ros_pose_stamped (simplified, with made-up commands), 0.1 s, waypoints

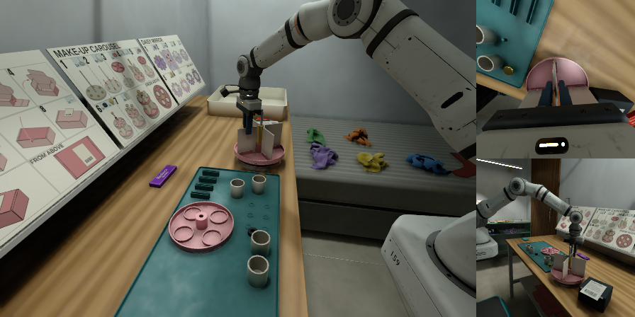R 480 -533 138, 0 0 -100, 45 -89 0, 13. Camera 469 288 483, 5 -87 -50, -100 -7 2
pose: {position: {x: 0.4804, y: -0.5326, z: 0.1378}, orientation: {x: -0.973, y: -0.231, z: 0.001, w: 0.001}}
gripper: {position: 0.0128}

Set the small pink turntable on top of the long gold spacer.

pose: {position: {x: 0.4806, y: -0.5327, z: 0.1435}, orientation: {x: -0.973, y: -0.231, z: 0.001, w: 0.001}}
